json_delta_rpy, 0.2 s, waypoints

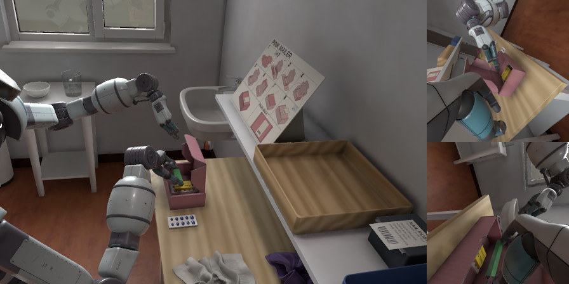R 704 189 877, 73 2 -68, -3 100 0, 53, tips 21 8 153, 21 108 154, 9 55 79. L 733 441 917, 57 2 -82, -4 100 0, 10, tips 22 -37 153, 24 -79 155, 9 -55 93. Base. Camera 512 -977 1746, 23 83 -51, 97 -22 8

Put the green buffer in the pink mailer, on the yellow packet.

{"right": {"position": {"x": 24.0, "y": 15.0, "z": -30.0}, "grip": 0.32, "thumb": {"thumb_x": -1.0, "thumb_y": 12.0, "thumb_z": 0.0}, "index": {"index_x": 1.1, "index_y": -12.8, "index_z": 0.0}, "middle": {"middle_x": 0.0, "middle_y": 0.0, "middle_z": -0.1}}, "left": {"position": {"x": 0.8, "y": 0.5, "z": -0.7}, "rotation": {"roll": -0.1, "pitch": 0.0, "yaw": 0.0}, "thumb": {"thumb_x": 0.1, "thumb_y": 0.1, "thumb_z": 0.0}, "index": {"index_x": 0.0, "index_y": 0.9, "index_z": 0.0}, "middle": {"middle_x": 0.0, "middle_y": 0.7, "middle_z": -0.7}}, "base": {"forward": 0.2, "left": -0.4, "turn_left": 0.0}}
